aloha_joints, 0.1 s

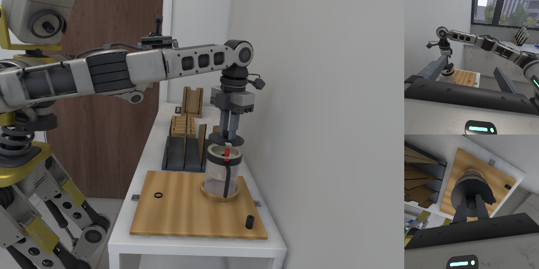R joints 105 12 -95 37 -79 98 -13, 606 -159 184, 4 3 -100, 62 -78 0, 20. L joints 55 43 -9 117 -64 67 -25, 384 113 379, 17 -98 -7, -98 -15 -16, 110. Torso joints 357. Base. Camera 475 -791 411, 9 93 -35, 99 -6 10
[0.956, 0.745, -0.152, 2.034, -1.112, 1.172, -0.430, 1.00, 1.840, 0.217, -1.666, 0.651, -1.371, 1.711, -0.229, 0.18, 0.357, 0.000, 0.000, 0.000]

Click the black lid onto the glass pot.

[0.956, 0.745, -0.152, 2.034, -1.113, 1.171, -0.429, 1.00, 1.816, 0.218, -1.670, 0.665, -1.376, 1.685, -0.210, 0.10, 0.357, 0.000, 0.000, 0.000]
